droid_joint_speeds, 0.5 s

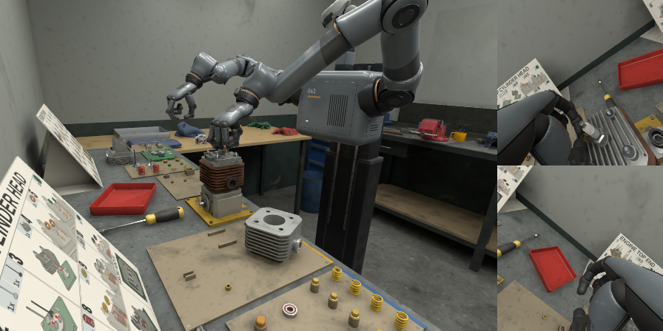R joints 61 109 -58 133 75 -57 58, 529 -327 236, -1 0 -100, 100 -10 -1, 9, tips 17 28 107, 26 64 109, 6 43 74, -13 40 67. L joints 126 45 -117 119 72 -55 109, 550 -21 193, 0 0 -100, -100 -4 0, 0, tips 17 -34 107, 25 -55 109, 6 -44 69, -13 -42 61. Torso joints 670. Base. Camera 977 583 379, -62 -73 -29, -77 64 4

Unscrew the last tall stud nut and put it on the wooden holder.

[0.00, 0.00, 0.00, 0.00, 0.00, 0.00, 0.00, 0.91, 0.000, 0.000, 0.000, 0.000, 0.000, 0.000, 0.000, 0.000, 0.000, 0.000, 0.000, 0.000, -0.05, 0.24, -0.15, -0.16, 0.01, 0.19, -0.38, 1.00, 0.000, 0.000, 0.000, 0.000, 0.000, 0.000, 0.000, 0.000, 0.000, 0.000, 0.000, 0.000, -0.001, 0.000, 0.000, 0.000]
